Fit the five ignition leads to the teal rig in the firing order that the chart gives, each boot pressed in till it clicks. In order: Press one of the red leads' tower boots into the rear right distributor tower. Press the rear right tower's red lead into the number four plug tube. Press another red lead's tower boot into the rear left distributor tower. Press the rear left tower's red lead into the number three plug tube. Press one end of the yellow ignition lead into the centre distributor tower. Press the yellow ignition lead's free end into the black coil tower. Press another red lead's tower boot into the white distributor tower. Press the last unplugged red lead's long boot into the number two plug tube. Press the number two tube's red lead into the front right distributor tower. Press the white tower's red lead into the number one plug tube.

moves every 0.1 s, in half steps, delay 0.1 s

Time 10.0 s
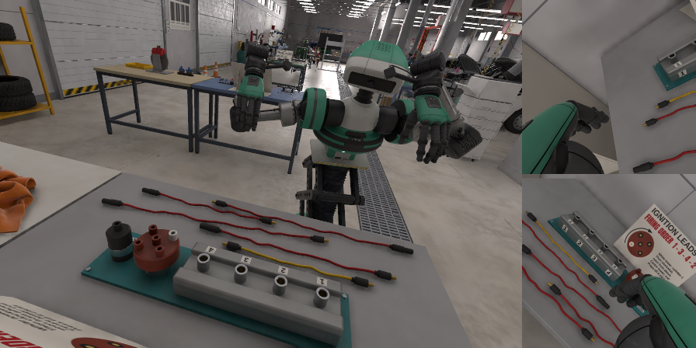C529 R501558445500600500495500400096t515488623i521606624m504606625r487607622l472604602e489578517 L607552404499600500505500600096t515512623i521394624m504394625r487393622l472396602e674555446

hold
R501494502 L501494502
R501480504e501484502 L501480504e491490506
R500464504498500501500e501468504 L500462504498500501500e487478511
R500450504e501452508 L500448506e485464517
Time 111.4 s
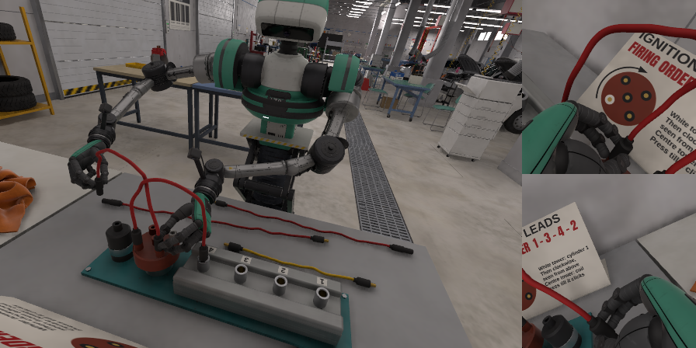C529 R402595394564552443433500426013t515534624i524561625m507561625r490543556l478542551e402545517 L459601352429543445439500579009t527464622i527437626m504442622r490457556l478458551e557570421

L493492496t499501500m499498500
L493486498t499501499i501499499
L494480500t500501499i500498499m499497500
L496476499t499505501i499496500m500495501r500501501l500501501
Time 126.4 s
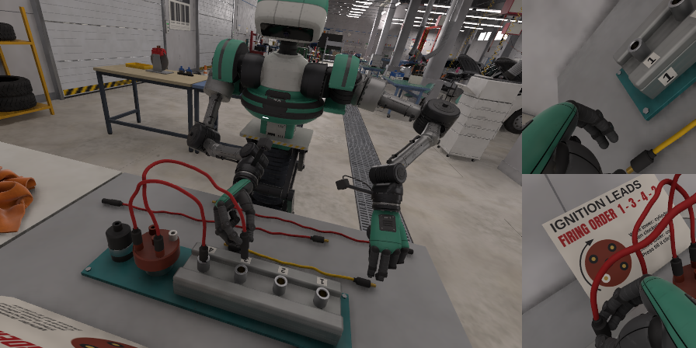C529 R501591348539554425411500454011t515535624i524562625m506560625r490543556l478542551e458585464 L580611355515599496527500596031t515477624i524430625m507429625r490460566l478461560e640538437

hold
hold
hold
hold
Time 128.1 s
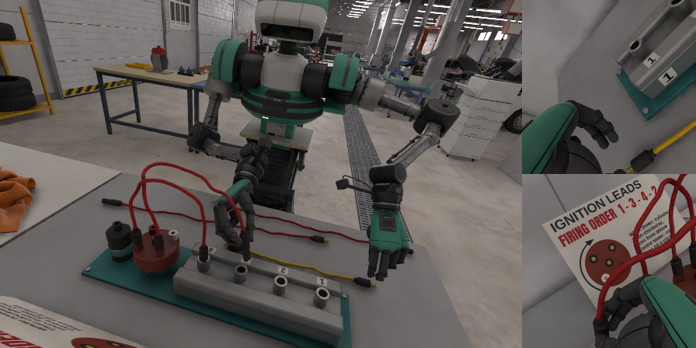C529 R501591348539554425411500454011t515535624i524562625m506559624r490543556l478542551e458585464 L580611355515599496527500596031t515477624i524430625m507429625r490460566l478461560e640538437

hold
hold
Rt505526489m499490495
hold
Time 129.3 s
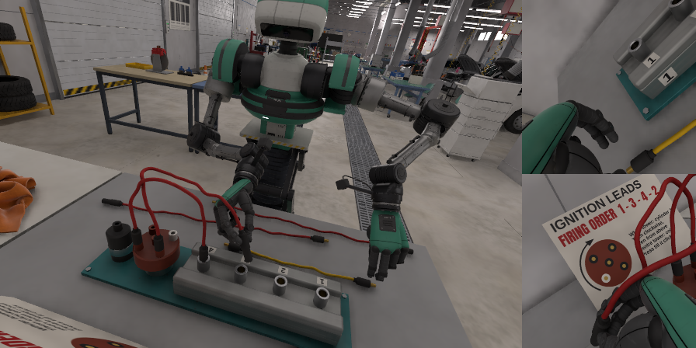C529 R501591348539554426411500454004t514538623i526563626m506550621r490543556l478542551e458585464 L580611355515599496527500596031t515477624i524430625m507429625r490460566l478461560e640538437

Rt505508498i497487496m500505503
Rt504507498i498488496m500507503
Rt503507498i498488497
Rt501507498i498490497m500501501
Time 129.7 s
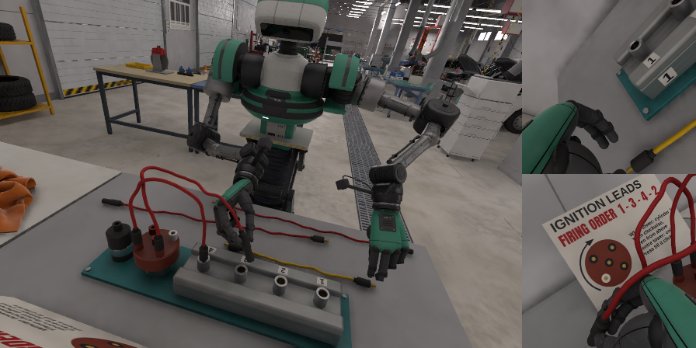C529 R501591348539554425411500454009t516535624i525563626m506555623r490543556l478542551e458585464 L580611355515599496527500596031t515477624i524430625m507429625r490460566l478461560e640538437

Rt501506498m500501500
R496504501t500504499i498492498m500501501
R495510503r500500501l500500501
R489520507t501508498m501500500
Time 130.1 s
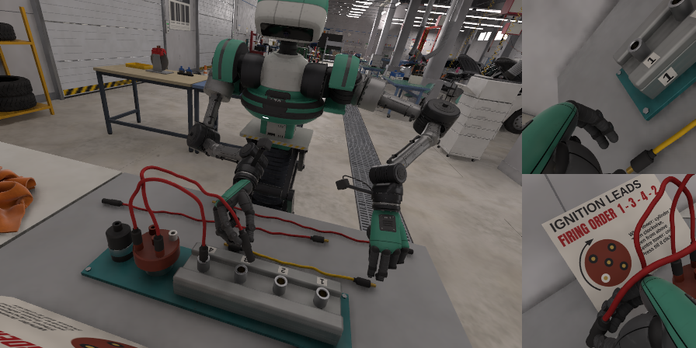C529 R500592348539554426411500454011t516533625i524562626m506557624r490543556l478542551e458585465 L580611355515599496527500596031t515477624i524430625m507429625r490460566l478461560e640538437

R486526510
R485530508
R487526507t501507498m499500500
R493520504m499501500
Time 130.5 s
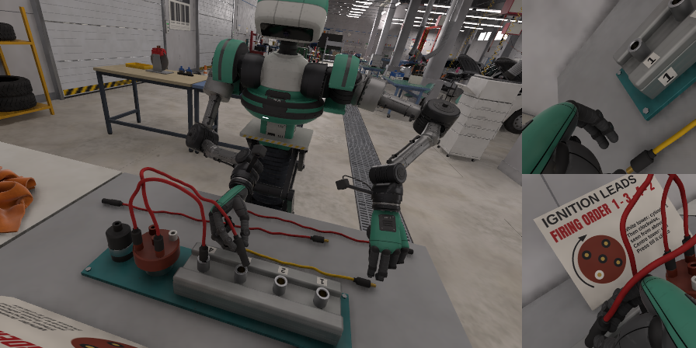C529 R498597350539554425411500454011t516534625i524562626m507557624r490543557l478542552e457587467 L580611355515599496527500596031t515477624i524430625m507429625r490460566l478461560e640538437

R497512503i499493498
Rl501499501
Rt501508498
Rm500499500l501500500
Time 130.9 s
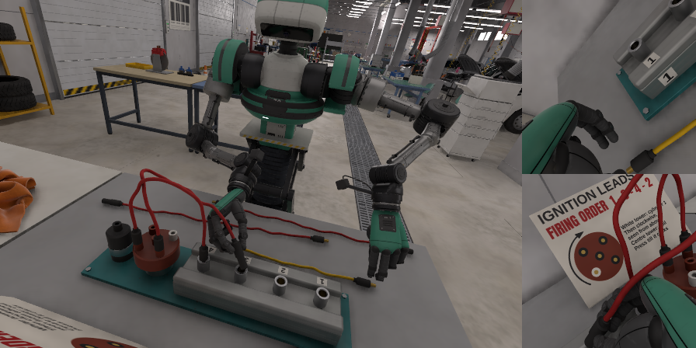C529 R497600350539554426411500454011t516534625i524562626m506558624r490543557l478541552e456588469 L580611355515599496527500596031t515477624i524430625m507429625r490460566l478461560e640538437

Rr500500499
R500500500l500501499
R498506499
R496510499
R496512501
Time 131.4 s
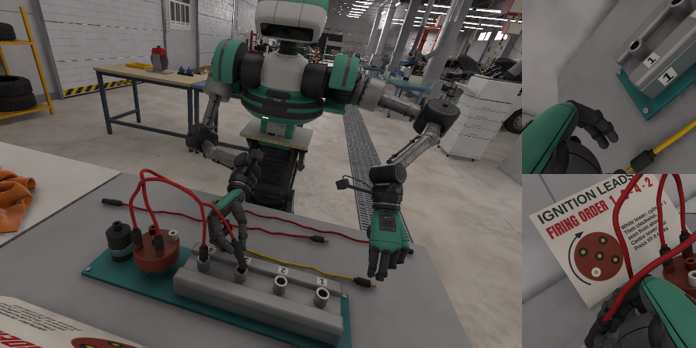C529 R497600350539554426411500454011t516534625i524562626m506557624r490543557l478542551e456588469 L580611355515599496527500596031t515477624i524430625m507429625r490460566l478461560e640538437

R496512501t501507498
R499510502m500501500
R499510502l501499501
R499510502t501508498
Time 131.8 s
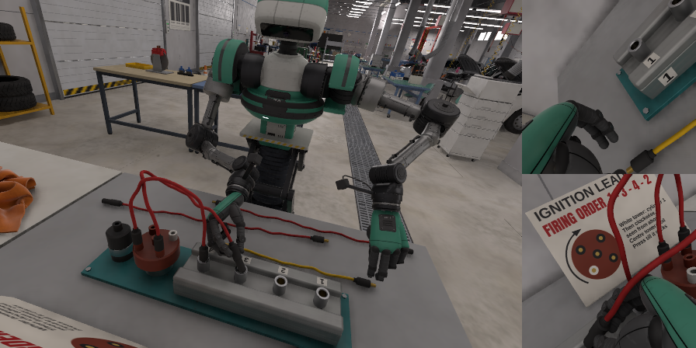C529 R496602350539554425411500454011t516534625i525562626m506557624r490543556l478542551e456588470 L580611355515599496527500596031t515477624i524430625m507429625r490460566l478461560e640538437

R500510500503500503500t501510497i498492497m500499500
R507502494510500508500t502512496i498490497m500497499l500500499
R511494487515500511500t502514495i498489496l500501499
R514490482518500512500t502517494i498487495m500496498
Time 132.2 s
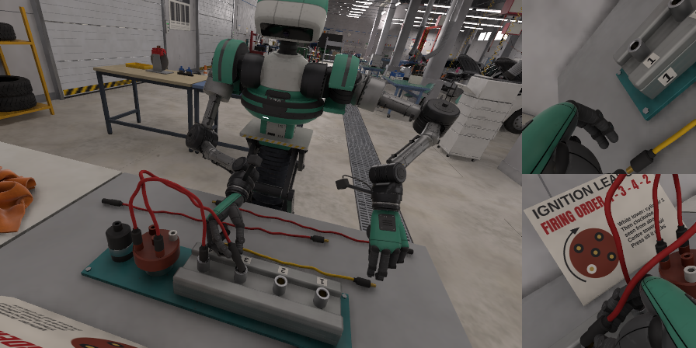C529 R496603351538556427411499454010t516534624i524562626m506556624r490543557l478541552e456588469 L580611356515599496527500596031t515477624i524430625m507429625r490460566l478461560e640538437

R513492480518500514500t502519493i497485495m500496498
R513498480518500514500t503521492i496483494m500495498
R513502480518500514500t504522491i496481493m500496498
R512508481515500511500t505521492
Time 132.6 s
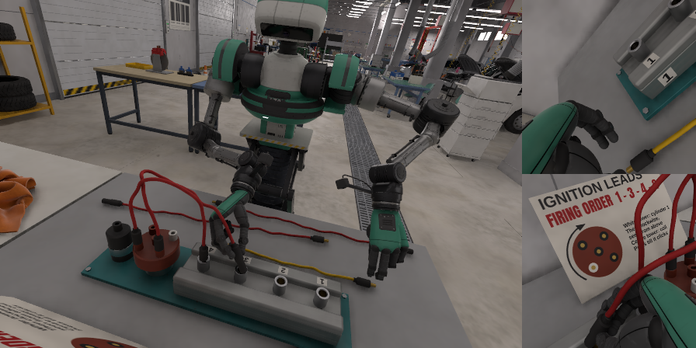C529 R498601348533567434411497454005t515537623i525563626m506552621r490543556l478542551e460584462 L580611356515599496527500596031t515477624i524430625m507429625r490460566l478461560e640538437

R512514481515500509500m500499499
R510520481512500507500t505519493m500501501
R510524483510500506500t503520492i496483494
R505528488
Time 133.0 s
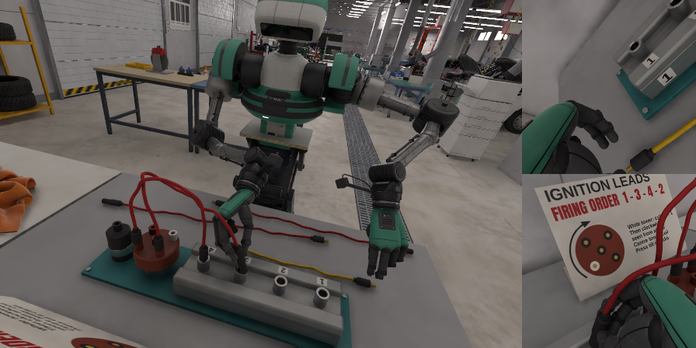C529 R499600346529574439412496453003t515539622i526565626m506550620r490543556l478542551e463580458 L580610356515599496527500596031t515477624i524430625m507429625r490460566l478461560e639538437

R502532491t502517494i495481495
R500534494
R501536496t501515494i495477494m500498499
hold
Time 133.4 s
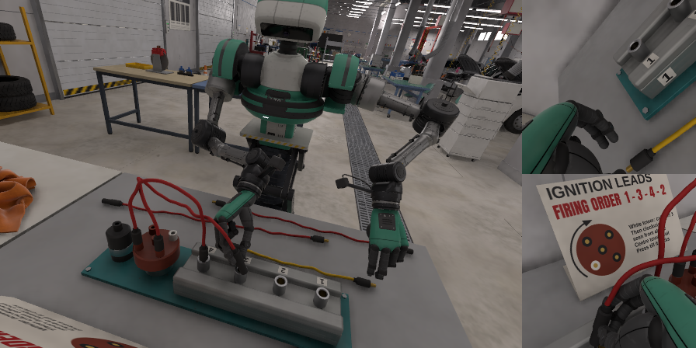C529 R500601346528575440412495453001t517544621i526570627m506551622r490543556l478542551e464580457 L580610356515599496527500596031t515477624i524430625m507429625r490460566l478461560e639538437

Rt500512496i496477494m500499500
Rt500511496i495478494
Ri495478494
Rt499509497m499500500
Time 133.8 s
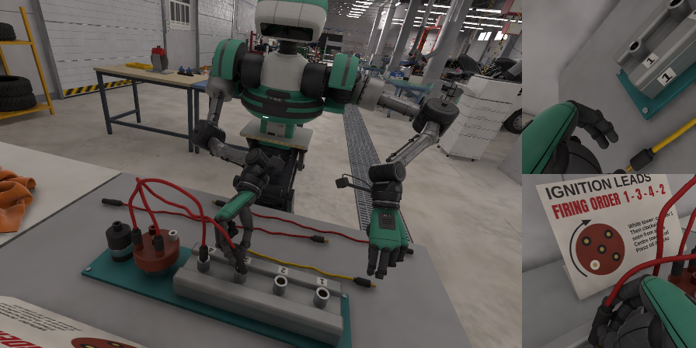C529 R500601346528575440412495453002t518544621i527570627m506551622r490543556l478542551e464580457 L580610356515599496527500596031t515477624i524430625m507429625r490460566l478461560e639538437

R502528491
R502522491t500510496m500500499
R502512493t500511496m500499499e511502501
R503502495t500512495e511502501
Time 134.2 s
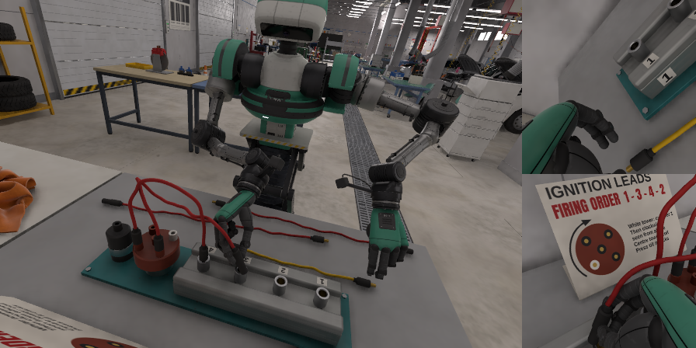C529 R500601346528575440412495453002t517544621i526570627m505551622r490543556l478542551e464580457 L580610356515599496527500596031t515477624i524430625m507429625r490460566l478461560e640538437

R504492499502498501500t501515494i496476493m500498499e507502502
R505482505498498500500i496477493
R513474517493494498500t502514494i496479494m500499500
R524474531489488497500t502510497i496482495m500501501r500501499
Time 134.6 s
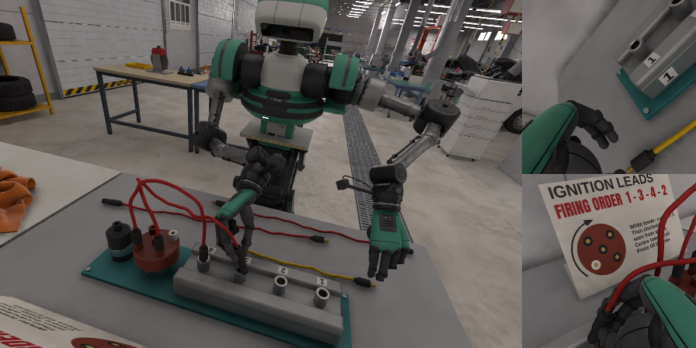C529 R501599346528576441412495452001t515543622i527568627m505550621r490543556l478542551e465581458 L580611355515599496527500596031t515477624i524430625m507429625r490460566l478461560e640538437

R538480542484482494500t502508497i496483495m500502501
R546488550482478492500t501502500i497486497m501504502
R550498551484478494500i497487497m501504502
R552508549486478495500t502502500i497488497r500499501
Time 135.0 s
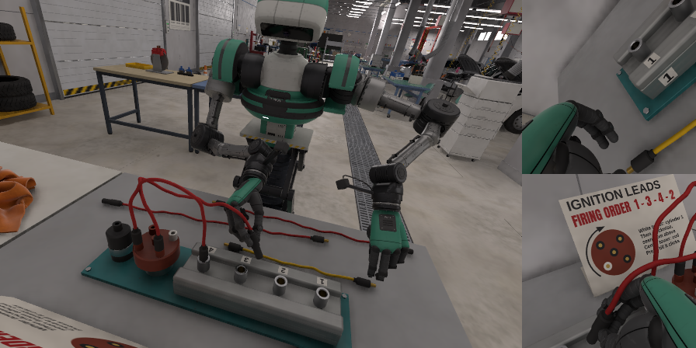C529 R508594354538568437418494443004t514541623i526566627m506553622r490543556l478542551e461586465 L580611355515599496527500596031t515477624i524430625m507429625r490460566l478461560e640538437

R553520546489480497500r500499502l501499501
R553530544491480496500t501502499m500503501r500499502l501499502
R552534542493480498500t501502499i498490497m500502501r500499503l501499503
R552534542493480498500t501502500i498491498m500502501r500499503l500499503
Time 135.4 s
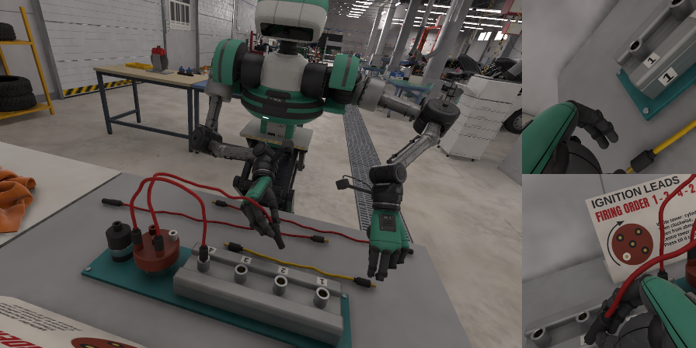C529 R519598364549562438427490432008t515537624i525565627m506555624r490542557l479541552e459591473 L580611355515599496527500596031t515477624i524430625m507429625r490460566l478461560e640538437

R552534542493480498500r500499503
R549536539494480500500t501506499
R542536535496482499500i499493498m500499500
R534534528495486497500t500506498e493506514
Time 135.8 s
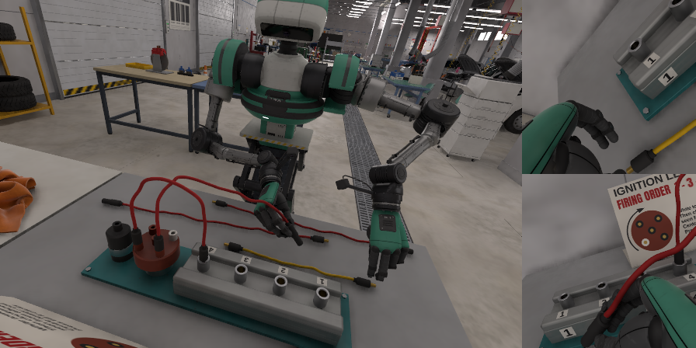C529 R530605372558558443437488423010t515535625i524562627m506557625r490541561l478540555e459593478 L580611355515599496527500596031t515477624i524430625m507429625r490460566l478461560e640538437

R526534522497488497500t500505499l501500501
R521534517497488497500t500504499m500501500r500500501
R519534516497488497500i499494498
R516532514497490497500r500500502l500499501
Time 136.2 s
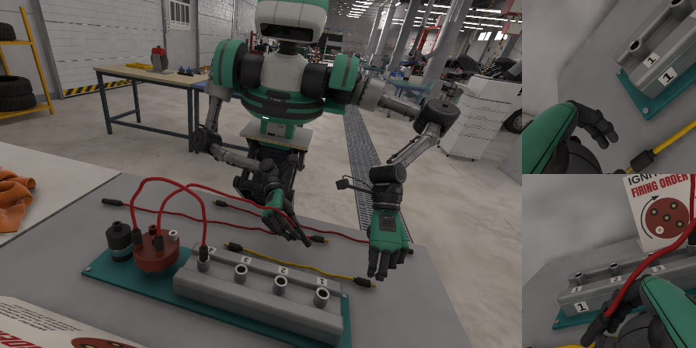C529 R537612377564556448444487418009t515535625i525562627m506556624r490541561l479540556e458594481 L580611355515599496527500596031t515477624i524430625m507429625r490460566l478461560e640538437

R516530513497490497500t500504499l500499502
R515526511498492499500t500499500i500499500m500501501r500499503l500499503
R511520510500494498500t500497500i500501500r500500502l500500502
R495492497500502500500r500500502l500500502
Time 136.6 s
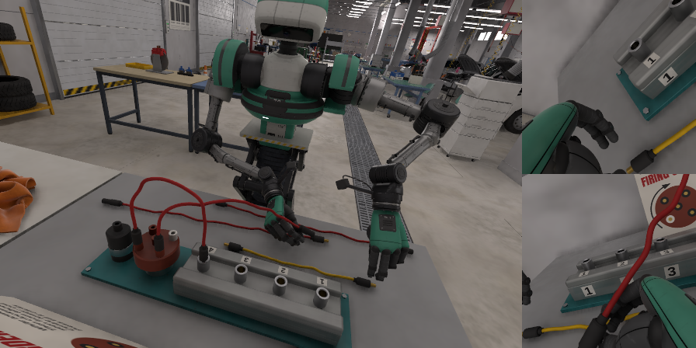C529 R540618380569553451450486415004t515538624i524557625m506557625r490541564l479539558e458595483 L580611355515599496527500596031t515477624i524430625m507429625r490460566l478461560e640538437

Ri500501500
hold
hold
hold
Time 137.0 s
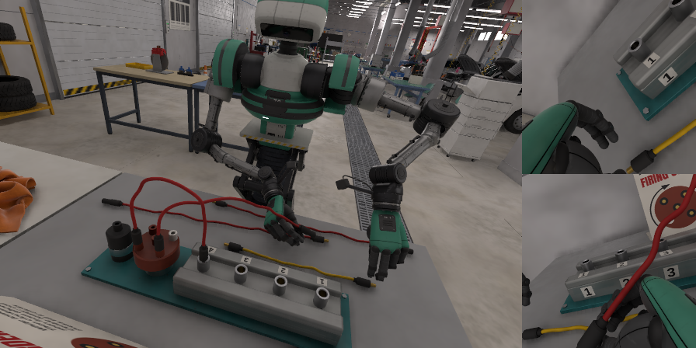C529 R540617380569553451449486415008t515535624i524558625m506558625r490541566l478539560e458595483 L580611355515599496527500596031t515477624i524430625m507429625r490460566l478461560e640538437

hold
R500504498
R500510498
R495514497
R490516501
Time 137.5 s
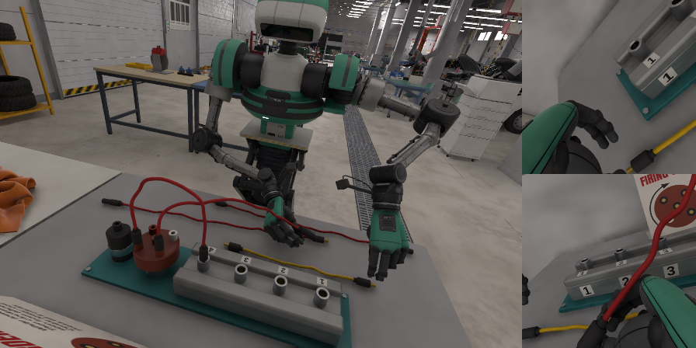C529 R539619379569553450449486415008t515535624i524558625m506558625r490541566l478539560e458595483 L580611355515599496527500596031t515477624i524430625m507429625r490460566l478461560e640538437

R482512509
R475506517
R471502522
R467498525
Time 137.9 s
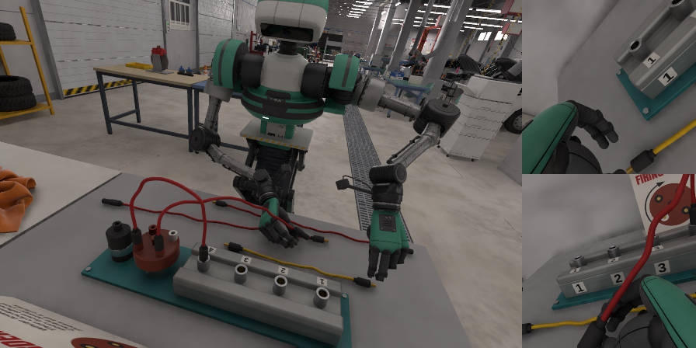C529 R535621381569553450449486415008t515535624i524558625m506558625r490541566l478539560e456595485 L580611355515599496527500596031t515477624i524430625m507429625r490460566l478461560e640538437

R460492531499498496500
R452486537498496492500
R443480545498494490500
R437474551497494486500
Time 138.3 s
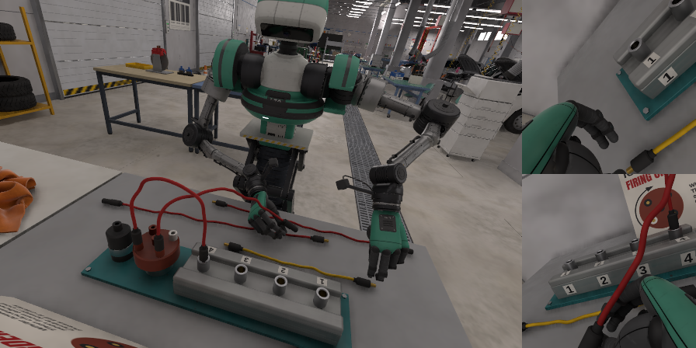C529 R527619388571551451450487414008t515535624i524558625m506558625r490541566l478539560e447594492 L580611355515599496527500596031t515477624i524430625m507429625r490460566l478461560e640538437

R435472554496494484500
R440474548497492486500
R456480536498494490500
R471486524498496492500
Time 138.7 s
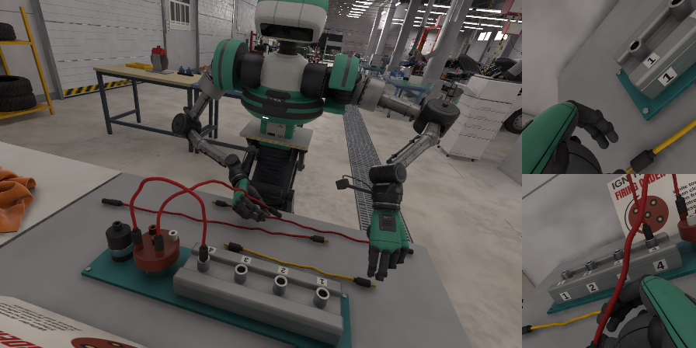C529 R514613399577543453453490412008t515535624i524558625m506558625r490541566l478539560e433589503 L580611355515599496527500596031t515477624i524430625m507429625r490460566l478461560e640538437

R485492512
hold
hold
hold
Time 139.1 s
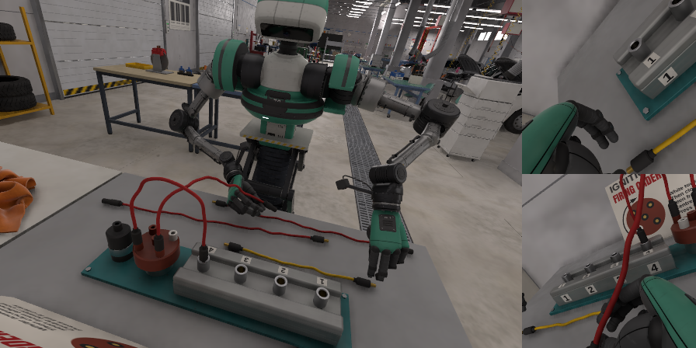C529 R512612401579541454454490412008t515535624i524558625m506558625r490541566l478539560e430587508 L580611355515599496527500596031t515477624i524430625m507429625r490460566l478461560e640538437

hold
hold
Rt501501501
R498500500
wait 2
R500500500
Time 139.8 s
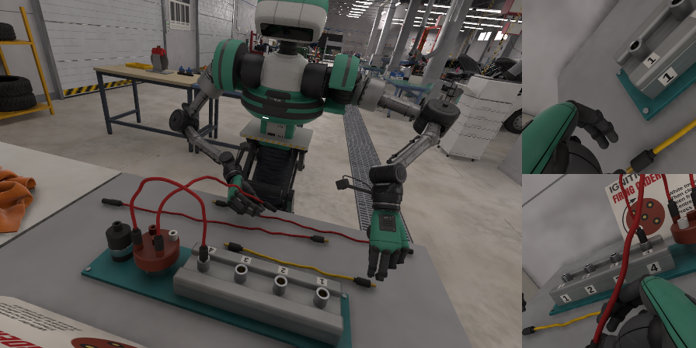C529 R511612401579541454454490412007t515536625i524558625m506558625r490541566l478539560e430587508 L580611355515599496527500596031t515477624i524430625m507429625r490460566l478461560e640538437

R501500498t500500499
R508500492503502503500
R516500483506506507500t500499499
R529502470507510513500t500499500e526516458
R541504459510514516500e543522444
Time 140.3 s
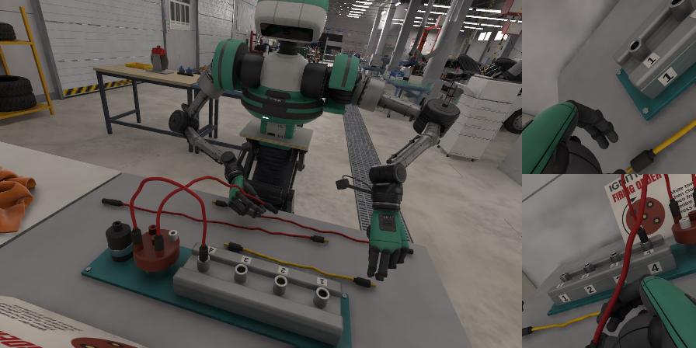C529 R513612399577543453452491413007t515536624i524558625m506558625r490541566l478539560e430587505 L580611355515599496527500596031t515477624i524430625m507429625r490460566l478461560e640538437

R549504450513516519500e557524432
R551504448514516521500e568520427
R551504448514516523500
R549506450514518523500
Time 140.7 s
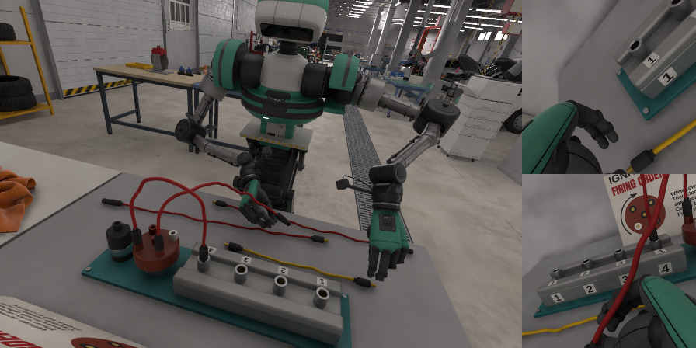C529 R521614390566556450445491417008t515535624i524558625m506558625r490541566l478539560e441592492 L580611355515599496527500596031t515477624i524430625m507429625r490460566l478461560e640538437

R545510458514518521500
R539516465513518519500
R529520476512518515500
R523524484512520514500
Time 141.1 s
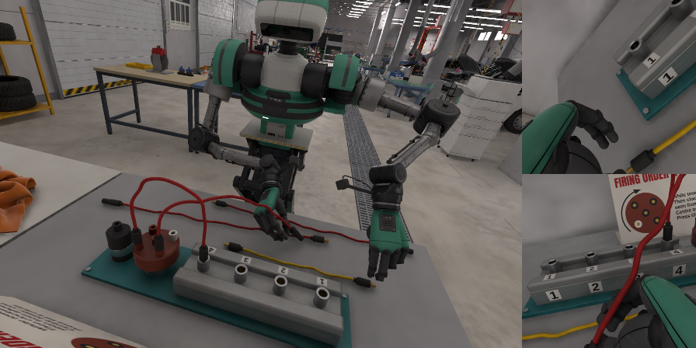C529 R530617380550570449436490424008t515535624i524558625m506558625r490541566l478539560e458593479 L580611355515599496527500596031t515477624i524430625m507429625r490460566l478461560e640538437

R520526489512520514500
R520524489512518514500
R516520492511512510500e540490477
R509512496506508507500e519490479
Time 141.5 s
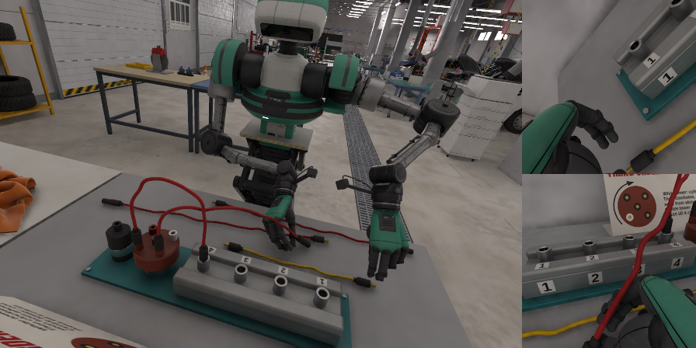C529 R534622377536578450427490432008t515535624i524558625m506558625r490541566l478539560e470593474 L580611355515599496527500596031t515477624i524430625m507429625r490460566l478461560e640538437

R504506499503504503500
hold
hold
hold
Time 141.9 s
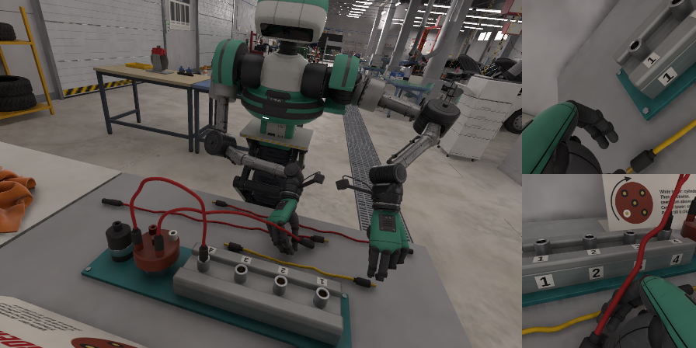C529 R535624377532581451425490435008t515535624i524558625m506558625r490541566l478539560e473591471 L580611355515599496527500596031t515477624i524430625m507429625r490460566l478461560e640538437

hold
Rt500497500i500503500m500503500
Rt500495500i500505500m500505500
hold
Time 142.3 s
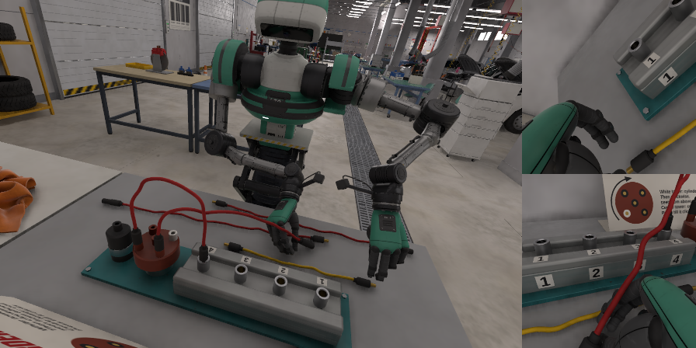C529 R535624377532581451425490435009t515535624i524559625m506559625r490541566l478539560e473591471 L580611355515599496527500596031t515477624i524430625m507429625r490460566l478461560e640538437

hold
hold
R495500505
R491500513
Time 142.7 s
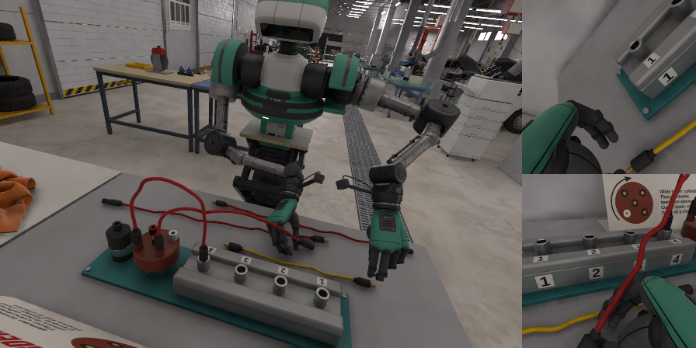C529 R535624377532581451425490435017t515531624i524563625m506563626r490541566l478539560e473591471 L580611355515599496527500596031t515477624i524430625m507429625r490460566l478461560e640538437

R487500520
R484500525
R481496530
R479492530
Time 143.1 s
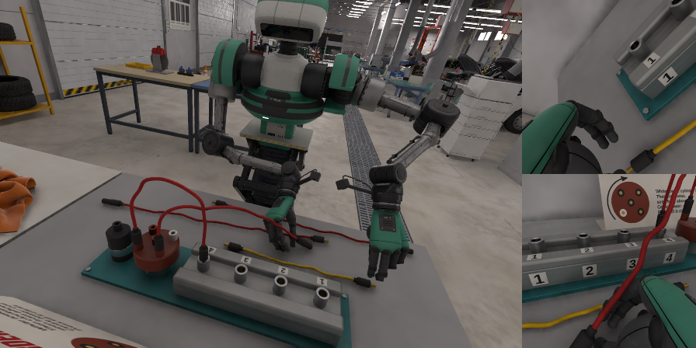C529 R533624381532581451425490435017t515531624i524563625m506563626r490541566l478539560e470593474 L580611355515599496527500596031t515477624i524430625m507429625r490460566l478461560e640538437

R482492525
R487494520
R493496512
hold
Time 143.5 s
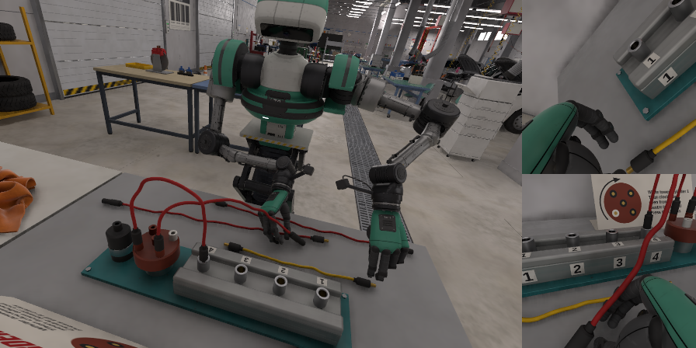C529 R529623386532581451425490435017t515531624i524563625m506563626r490541566l478539560e466594478 L580611355515599496527500596031t515477624i524430625m507429625r490460566l478461560e640538437

hold
hold
R497498503
R489498507
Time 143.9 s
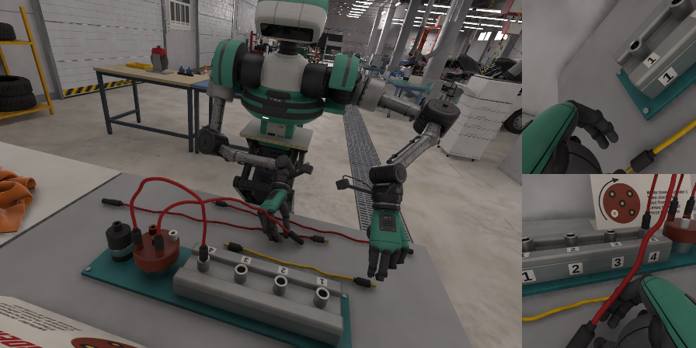C529 R529623387532581451425490435017t515531624i524563625m506563626r490541566l478539560e465595479 L580611355515599496527500596031t515477624i524430625m507429625r490460566l478461560e640538437

R479496514
R471494518e470500512
R466494521
R464490520498502500500
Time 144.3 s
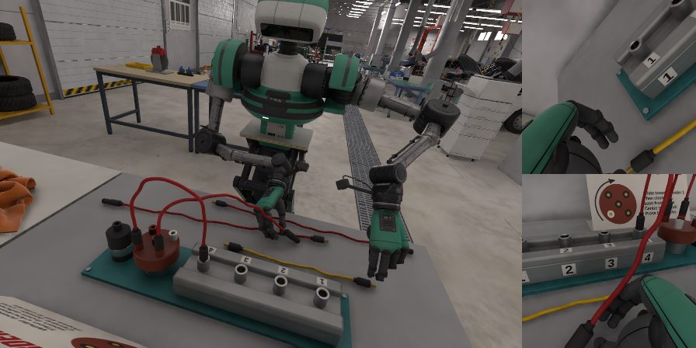C529 R525622389532581451425490435017t515531624i524563625m506563626r490541566l478539560e461595481 L580611355515599496527500596031t515477624i524430625m507429625r490460566l478461560e640538437

R457484517498504499500
R448474515495506497500
R441466513493510496500
R437462510493512496500
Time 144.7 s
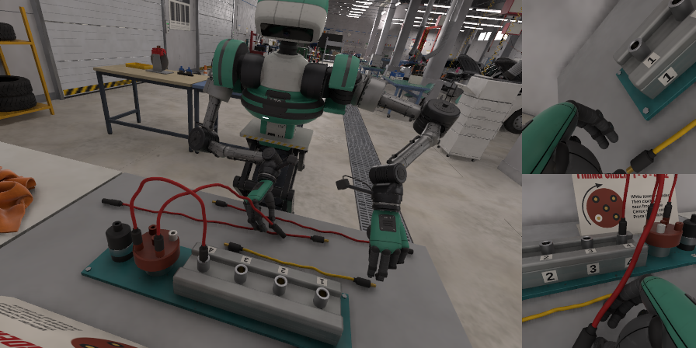C529 R516618393532580449423489437017t515531624i524563625m506563626r490541566l478539560e454595485 L580611355515599496527500596031t515477624i524430625m507429625r490460566l478461560e640538437

R436462508493510496500e455490520
R440464509493510496500e457488517
R454472508493508498500
R472482505496506499500
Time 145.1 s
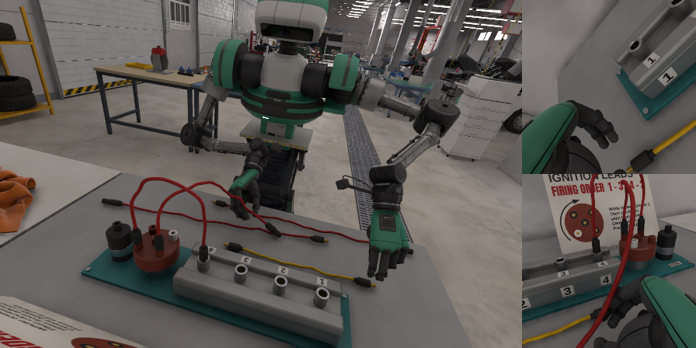C529 R503610395530576442419489443017t515531624i524563625m506563626r490541566l478539560e445593490 L580611355515599496527500596031t515477624i524430625m507429625r490460566l478461560e640538437

R486492502
hold
hold
hold
